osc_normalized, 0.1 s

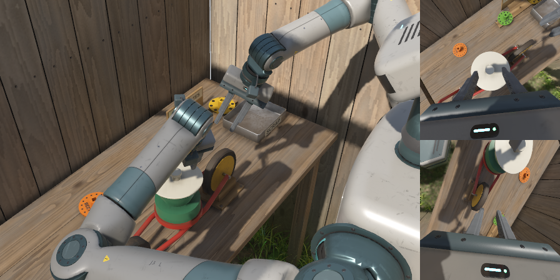R 553 -316 269, 37 9 -92, 89 23 38, 36. L 568 -101 261, 36 -24 -90, -56 -83 0, 70. Base. Camera 44 583 1087, 40 -64 -65, -85 -53 0

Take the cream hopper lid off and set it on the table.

[0.000, 0.000, 0.000, 0.000, 0.000, 0.000, 0.43, 0.014, -0.013, -0.036, 0.000, 0.000, 0.000, -0.09, 0.000, 0.000, 0.000]
